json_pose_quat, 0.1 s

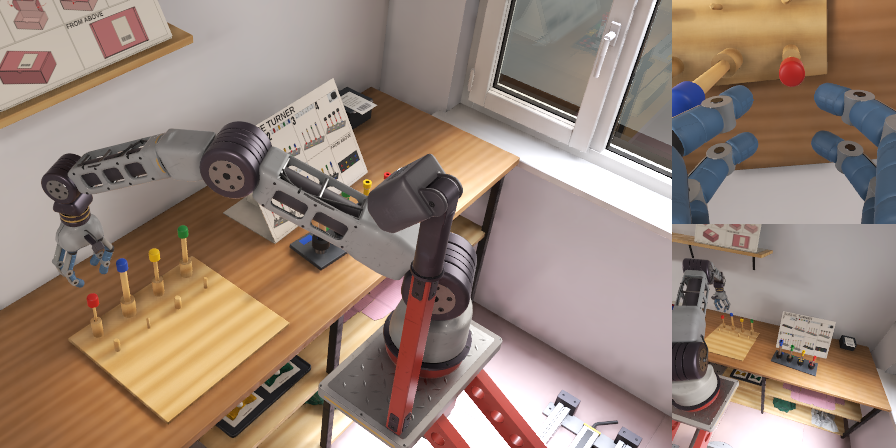R 925 312 197, -1 0 -100, 8 100 0, 40, tips 18 -28 147, 18 28 147, -18 28 147, -18 -28 147. Base. Camera -217 962 1425, 45 -61 -65, -77 -64 6
{"arm": {"position": [0.925, 0.312, 0.197], "rotation": [0.003, -0.043, -0.999, 0.002], "gripper": 0.040, "thumb": [0.018, -0.028, 0.147], "index": [0.018, 0.028, 0.147], "middle": [-0.018, 0.028, 0.147], "ring": [-0.018, -0.028, 0.147]}, "base": [0.000, 0.000, 0.000]}

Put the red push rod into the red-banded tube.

{"arm": {"position": [0.928, 0.320, 0.180], "rotation": [0.001, -0.043, -0.999, 0.000], "ring": [-0.018, -0.027, 0.146]}}
